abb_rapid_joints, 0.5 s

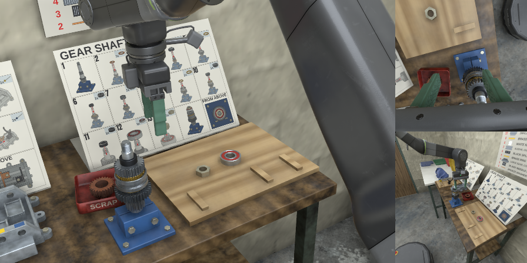R joints -7 51 55 0 75 -72, 698 16 216, 0 0 -100, -98 19 0, 66. Torso joints 512. Camera 4 316 614, 76 -42 -50, -52 -85 -6
MoveAbsJ [-7.3,50.5,54.9,0.0,74.7,-71.6], vmax, fine, tool0;
g_MoveTo 65.6;
Set_torso [512.3];

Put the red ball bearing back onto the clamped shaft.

MoveAbsJ [1.7,58.8,49.6,-0.1,71.6,-80.6], vmax, fine, tool0;
